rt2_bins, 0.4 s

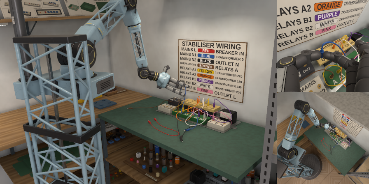R 760 -268 1022, 50 -75 -44, -83 -56 2, 3, tips 0 -16 159, 30 94 176, 0 10 161, -30 94 177. Camera -857 -792 1505, 85 45 -29, 45 -89 -5

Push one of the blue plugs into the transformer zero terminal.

0 150 103 89 128 128 128 255 128 129 128 128 128 128 128 126 128 128 128 128
